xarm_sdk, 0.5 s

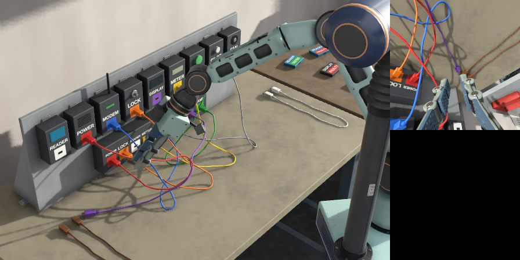R 281 608 174, -4 57 -82, -100 -9 -1, 23. Base. Camera -1042 616 1209, 81 -9 -58, -12 -99 0
arm.set_servo_cartesian([281.2, 607.8, 174.1, -179.3, 34.8, -84.6])
arm.set_gripper_position(141)
base.move(0.0, 0.0, 0.0)

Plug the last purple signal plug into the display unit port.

arm.set_servo_cartesian([282.4, 666.6, 123.5, -179.5, 35.5, -81.0])
arm.set_gripper_position(42)
base.move(0.2, 0.1, 0.0)
